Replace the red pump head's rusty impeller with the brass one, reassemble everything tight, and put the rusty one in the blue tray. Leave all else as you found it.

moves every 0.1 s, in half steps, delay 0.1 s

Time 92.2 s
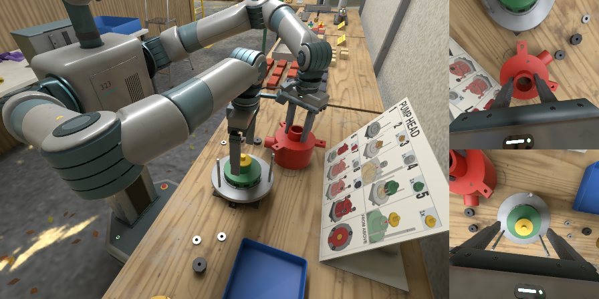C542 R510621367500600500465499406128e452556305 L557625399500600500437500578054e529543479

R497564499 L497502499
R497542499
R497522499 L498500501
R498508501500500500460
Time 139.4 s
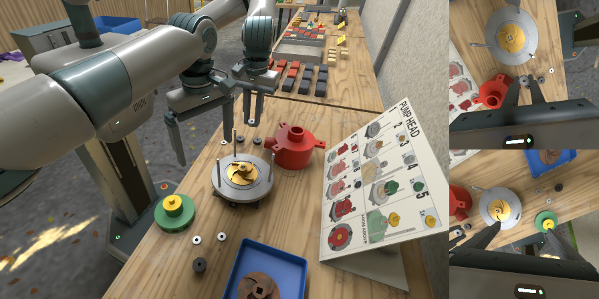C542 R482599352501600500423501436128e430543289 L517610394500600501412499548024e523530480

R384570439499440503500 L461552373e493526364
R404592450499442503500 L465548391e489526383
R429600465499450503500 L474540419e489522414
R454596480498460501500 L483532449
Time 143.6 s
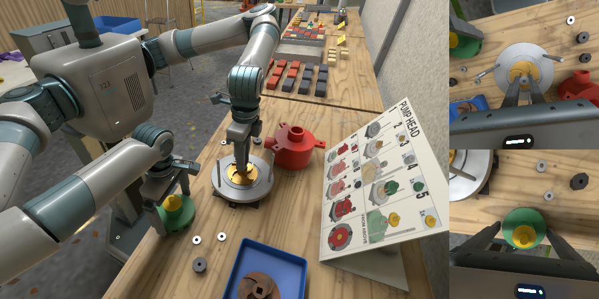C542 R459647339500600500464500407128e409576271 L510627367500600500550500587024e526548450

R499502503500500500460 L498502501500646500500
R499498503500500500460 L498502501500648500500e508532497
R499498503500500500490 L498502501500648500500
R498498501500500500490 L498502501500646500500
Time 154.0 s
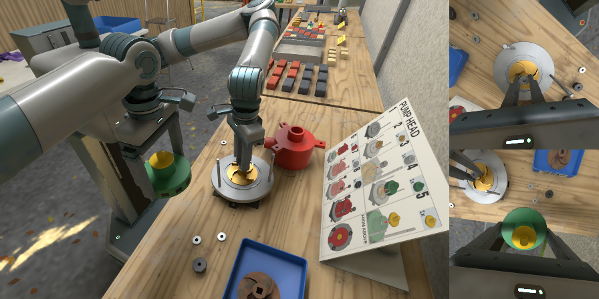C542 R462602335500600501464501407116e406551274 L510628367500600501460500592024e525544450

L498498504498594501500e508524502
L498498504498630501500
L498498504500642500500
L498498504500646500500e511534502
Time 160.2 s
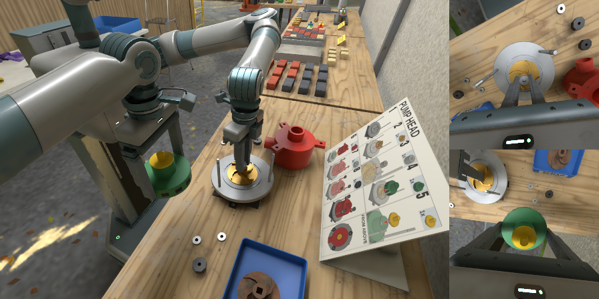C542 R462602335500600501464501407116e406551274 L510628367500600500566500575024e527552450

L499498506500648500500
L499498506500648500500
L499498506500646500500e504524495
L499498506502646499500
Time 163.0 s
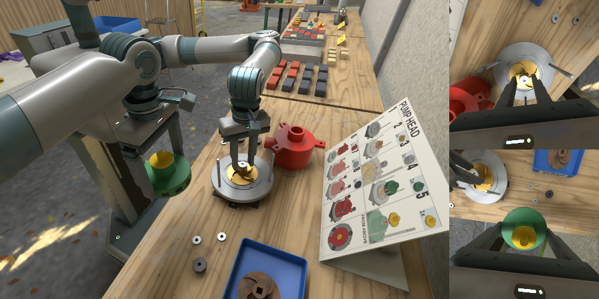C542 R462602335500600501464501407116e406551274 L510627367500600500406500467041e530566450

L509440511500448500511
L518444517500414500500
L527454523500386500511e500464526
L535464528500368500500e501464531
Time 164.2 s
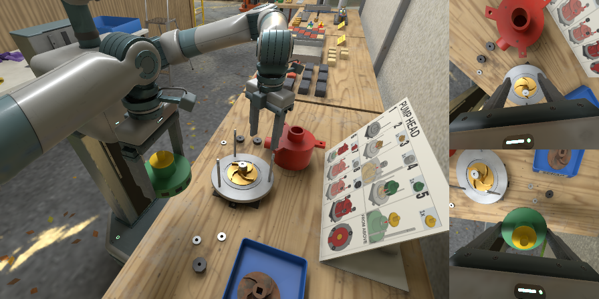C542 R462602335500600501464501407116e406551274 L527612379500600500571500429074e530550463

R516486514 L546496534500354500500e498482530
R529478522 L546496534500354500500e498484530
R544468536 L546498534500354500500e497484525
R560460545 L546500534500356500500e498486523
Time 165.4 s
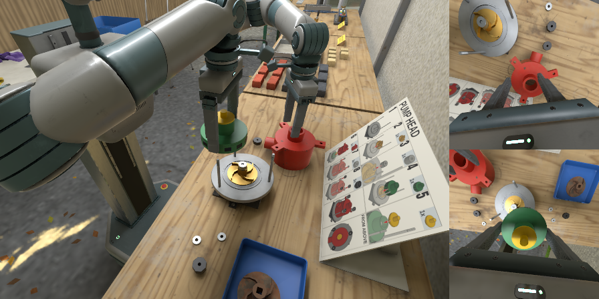C542 R498591360499600500464500407116e440541298 L550613395500600500482500598074e528541477

R558588541 L531504523500418500500
R539612527 L527502520500446500500
R523620516 L519502514502470499500
R510616508 L510500508
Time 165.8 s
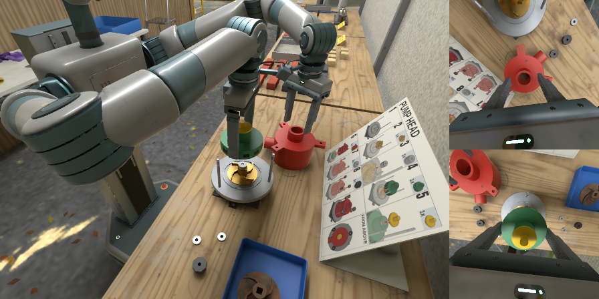C542 R509606367500600500464500407116e450548306 L556614399499600500440500580074e527540479

R502602503
R498584501e508548495
R497562499
R497542499
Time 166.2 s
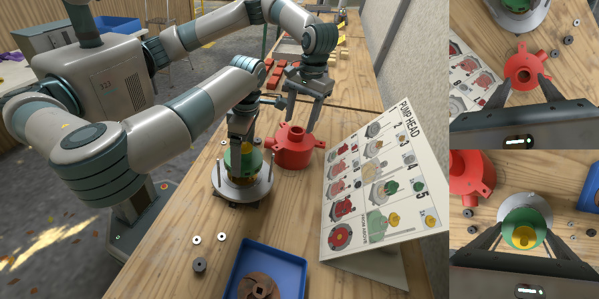C542 R510624368500600500464500407116e453559304 L557614400500600500437500578074e527540480

R497522499
R497510499
hold
hold
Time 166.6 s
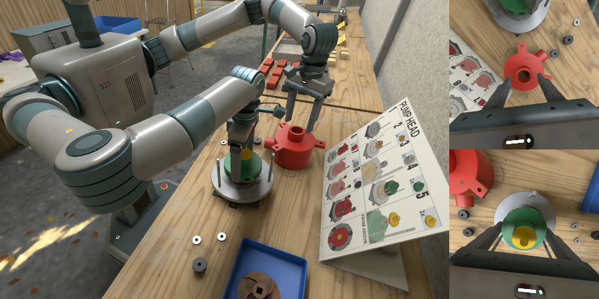C542 R510628368500600500464500407116e453562304 L557614400500600500437500578074e527540480

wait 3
R496496498 L496496498
L495496496
hold
R494498499
hold
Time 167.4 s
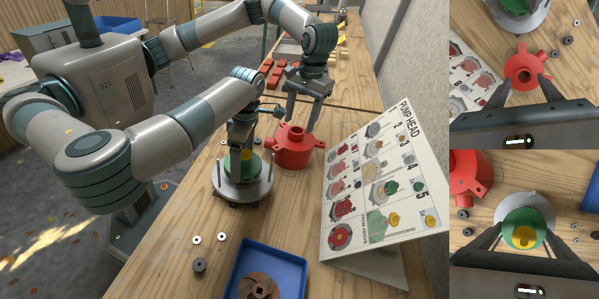C542 R510628368500600500464500407116e453562304 L557614400500600500437500578074e527539479

R497498499
hold
L497500499
R497502499 L497508499
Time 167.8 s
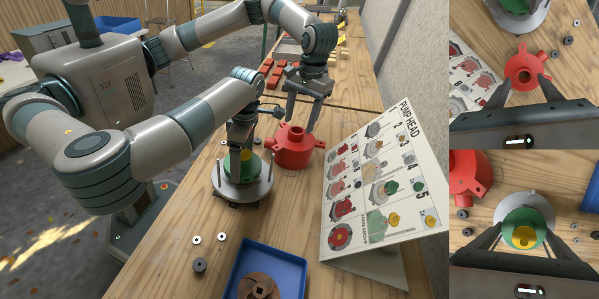C542 R509628368500600500464500407116e453562304 L557614399500600500437500578074e527539479

R497508499 L497522502
R497516499 L497542502
R498520501 L498556501
R498520501 L497554499
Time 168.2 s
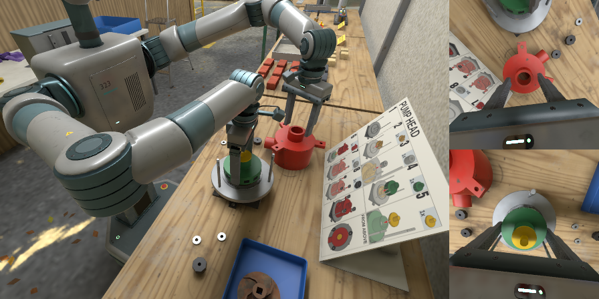C542 R509630367500600501464500407116e453563303 L557619400500600500437500578074e528541479

R498518501 L497542499
R497514499 L497522499
R497512499
R497508499 L496502500
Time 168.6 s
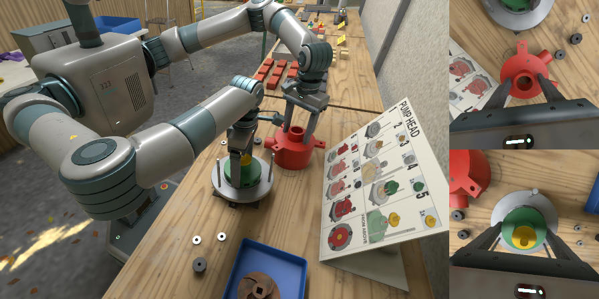C542 R510634368500600500464500407116e453565303 L557626400500600500437500578074e529545479

hold
hold
L498498501500500500460
L498498501500500500460
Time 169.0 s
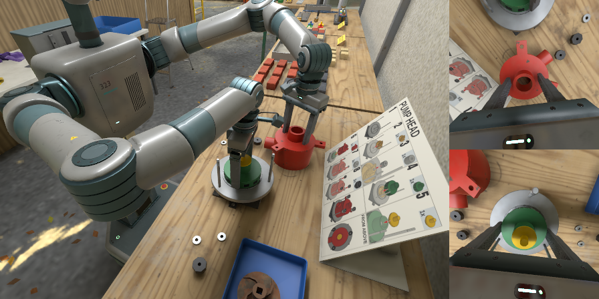C542 R510634368500600500464500407116e453566303 L557626400500600500437500578068e529546479

L497496499500500500460
L497496499500500500490
L497496499500500500490
L497498499500500500490
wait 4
R497502499500500500512
hold
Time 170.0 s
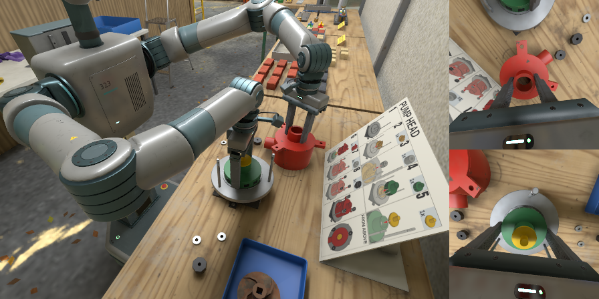C542 R510634368500600501464501407116e453566303 L557626400500600500437500578054e529546479

hold
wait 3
R498492501
R498482501
R498462501
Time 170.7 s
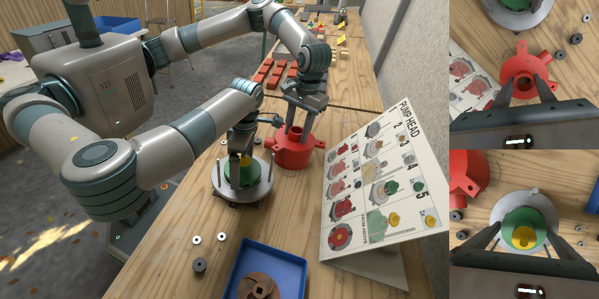C542 R509635367500600500464500407128e453566303 L557626400500600500438500578054e529546479

R497438499
R497412499 L498492501500500500500
R497390499 L498484501
R496382500 L497466499e494484494
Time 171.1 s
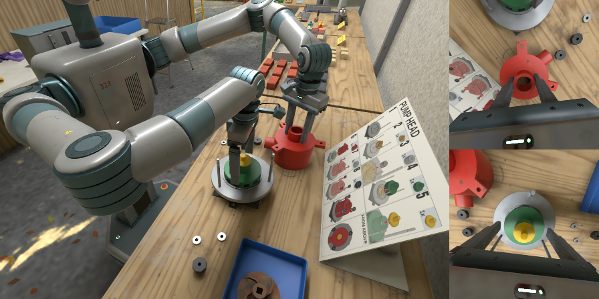C542 R510626367500600500464500407128e453561304 L557626400500600500437500578054e529546480

R496384500 L496440498e489470490
R486400490e489444509 L488410493
R477418472500498500500e475454490 L478382488
R459440443500498500472 L464368478
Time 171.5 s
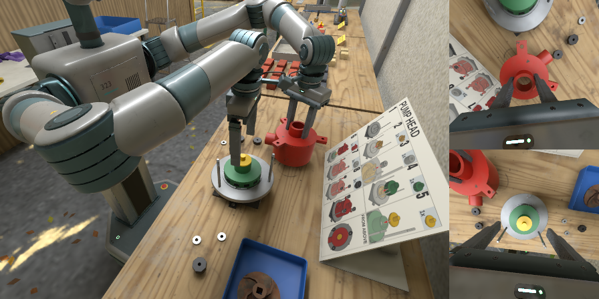C542 R509607367500600500464500407128e451550305 L557619400500600500437500578054e528542479

R437460414500496500500 L451362468
R421482389500496500460 L437364458
R412504376500494500472 L425368451
R408528373500494500467 L418376446e462436448
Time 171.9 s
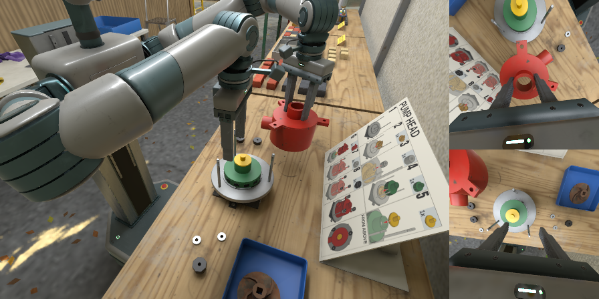C542 R501599355500600500466500406076e441547296 L550598395500600500437499578054e523531476

R411550377 L411384441e459438443
R417572387498496501500 L402396437e455440438
R425596396498496501500 L394406433e455446434
R437614414498494501500 L392426429e455454431
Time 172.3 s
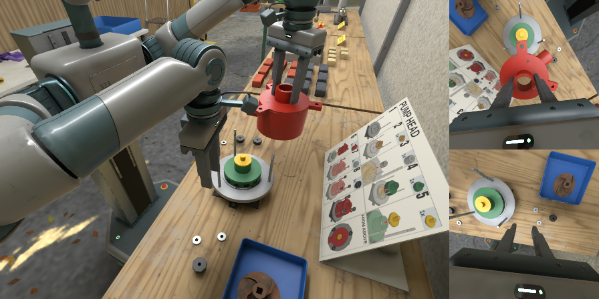C542 R487606334501600501469501405043e422554280 L536578385500600500437500578054e517520468

R450626434 L393448431e458464432
R466624455498496501500 L400480438e467478438
R478612474498496501500 L415514450e479494449
R490586488 L438548464e497510462
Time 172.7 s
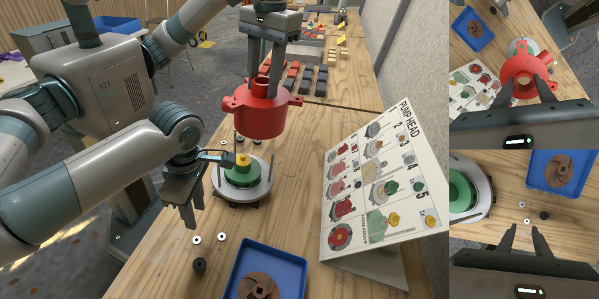C542 R478627321500600500472500404043e409567272 L518569373500600500437500578054e509513457

R494560499500498500500 L460580478e513526475
R498536501 L477598491e524538482
L490606499e528544489
L497600502e527544490
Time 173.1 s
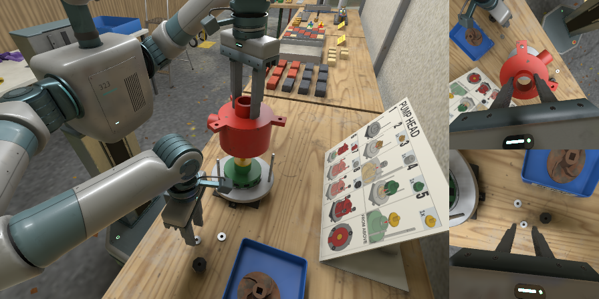C542 R477639319500600500473500404043e407573271 L510581367500600500437500578054e510515453

L498588504e525540491
L498568504e520534490
L498546504e513524491
R498498504 L498524504
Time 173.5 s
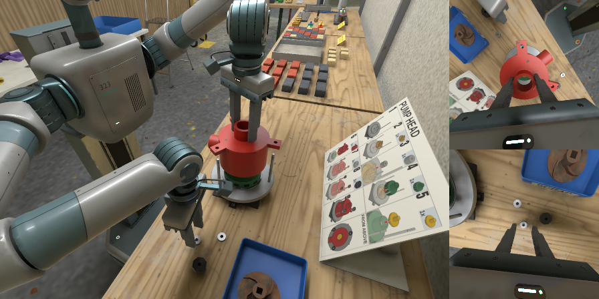C542 R477640319500600500473500404043e407574270 L509598367500600500437500578054e514522452

hold
hold
hold
hold
hold
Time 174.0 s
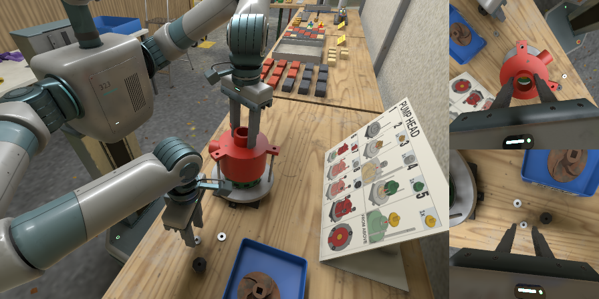C542 R477640319500600500473500404043e406574270 L509602367500600500437500578054e515523451

R500498504 L499494506
L500494507
R500496504
R500496504
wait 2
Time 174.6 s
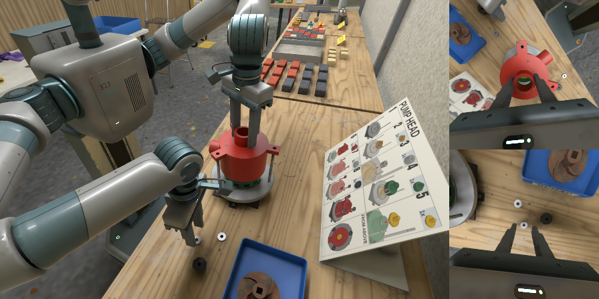C542 R477640319500600500473500404043e407574271 L510602367500600500437500578054e515523452

hold
R498506504 L499496503500502500500
R498516504 L498502501
R497532502 L498506501
R498542501 L497510502
R498540501e503520501 L498508504
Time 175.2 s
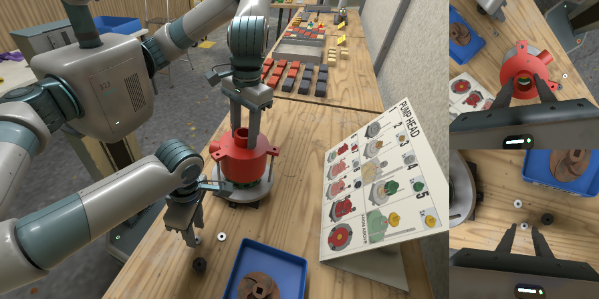C542 R477643319500600500473500404043e407575271 L510603367500600500438500578054e516524451

R499532503e506514501 L498506504
Re507506503 L498502504
R498506504
hold
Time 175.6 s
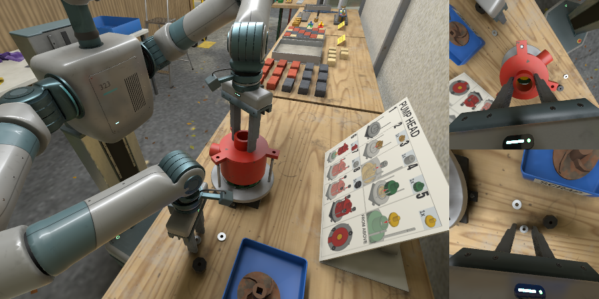C542 R477649319500600500473500404043e407578271 L510606367500600500438500578054e516525451

hold
hold
R499498503500500500460
R499498503500500500460
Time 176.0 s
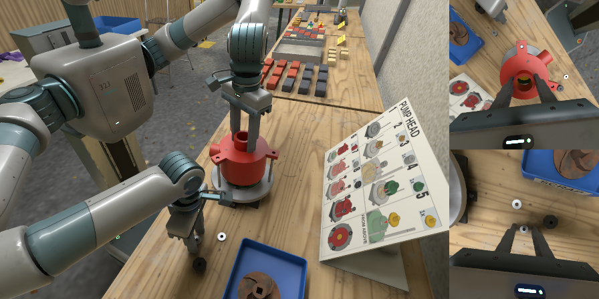C542 R477649319500600500473500404043e407578270 L510606367500600500438500578054e516525451

R499498503500500500460
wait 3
L498500504
L498508504
L498514504
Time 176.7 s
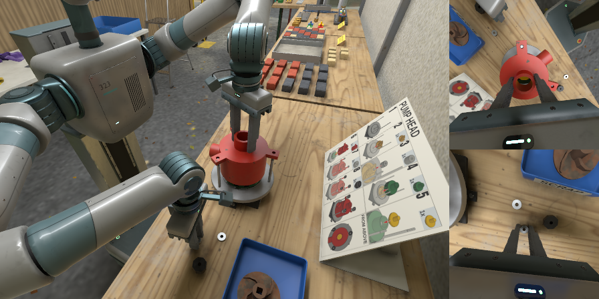C542 R477649319500600500473500404023e407578270 L510606367500600500438500578054e516525451

L499516503
L499514503
L499512503
hold
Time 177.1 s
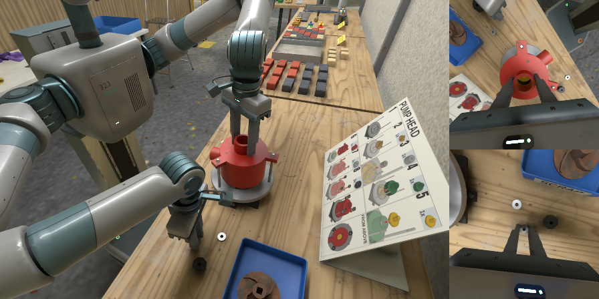C542 R477649319500600500473500404023e407578270 L510610367500600500438500578054e517527451

hold
L498494504
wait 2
L498498504
L498502504
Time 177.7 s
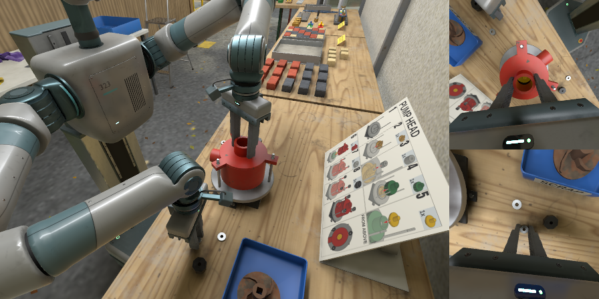C542 R477649319500600500473500404023e407578270 L510611367500600500438500578054e517527451

L498504504
L500504504
hold
L499502503500500500516
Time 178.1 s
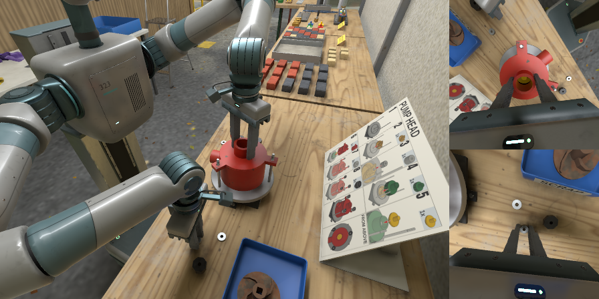C542 R477649319500600500473500404023e407578270 L509613367500600500438500578054e518528450

hold
L498502504
hold
hold
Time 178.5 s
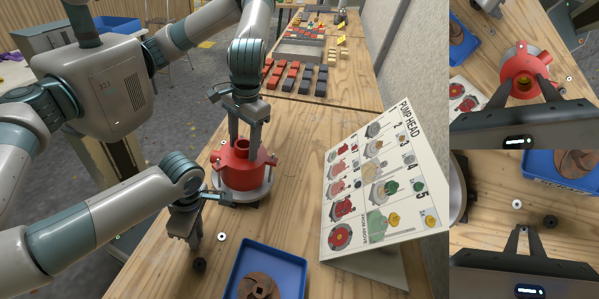C542 R477649319500600500473500404023e407578270 L509613367500600500438500578070e518528450

hold
L499498503
L499490503
R499496503 L499478503
R499488503 L499458503
